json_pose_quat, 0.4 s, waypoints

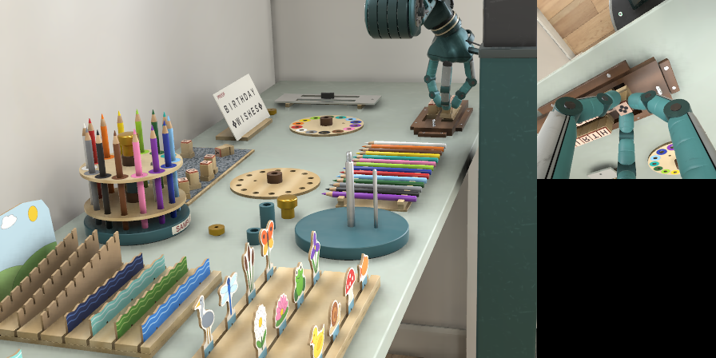R 24 -226 59, 7 -3 -100, 88 48 5, 13, tips 0 -17 152, 10 6 151, -15 8 152. Base. Camera -179 1640 515, 30 -90 -31, -95 -29 -6
{"arm": {"position": [0.024, -0.226, 0.059], "rotation": [0.039, 0.512, 0.858, 0.004], "gripper": 0.013, "thumb": [0.000, -0.017, 0.152], "index": [0.010, 0.006, 0.151], "middle": [-0.015, 0.008, 0.152]}, "base": [0.000, 0.000, 0.000]}

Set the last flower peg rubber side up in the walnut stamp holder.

{"arm": {"position": [0.024, -0.226, 0.056], "rotation": [0.039, 0.515, 0.856, 0.003], "gripper": 0.000, "thumb": [0.000, -0.007, 0.147], "index": [0.004, 0.003, 0.148], "middle": [0.000, 0.004, 0.144]}}
